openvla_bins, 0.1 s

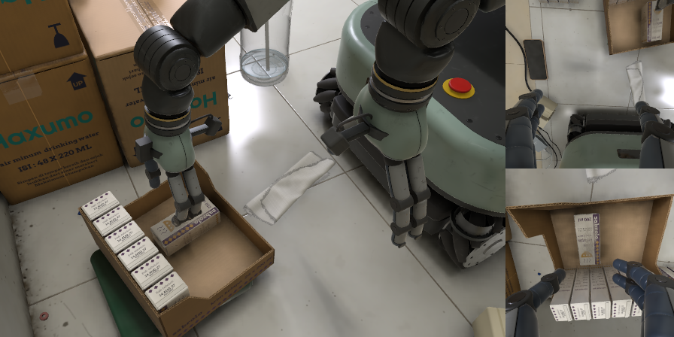R -130 44 702, -12 71 69, 62 60 -51, 67, tips 0 -43 146, 12 41 147, -12 41 147. L 142 21 552, 0 64 77, -45 -68 57, 126, tips 0 75 145, 12 -74 147, -12 -74 147. Camera 722, 0 -64 -77

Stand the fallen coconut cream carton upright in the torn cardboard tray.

128 128 128 128 128 128 142 128 128 128 128 128 128 128 128 128 128 128 128 128 128 128 255 128 128 128 128 128 128 128 128 128
